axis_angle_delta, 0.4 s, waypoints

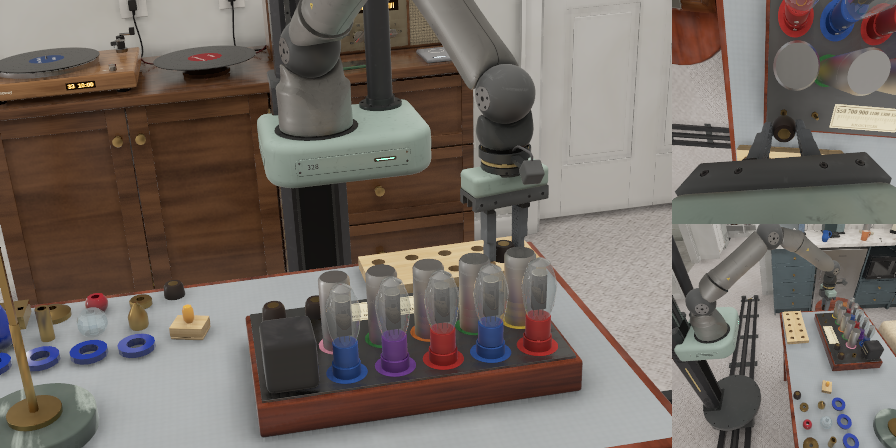R 640 186 119, 0 0 -100, 17 -98 0, 33. Base. Camera 1767 -186 675, -91 11 -39, 15 99 -7

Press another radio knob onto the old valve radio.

position: 0.2 0.1 -2.1; rotation: 0.54 -0.84 0.09 0.4; gripper: 3.1
base: 0.0 0.1 0.0
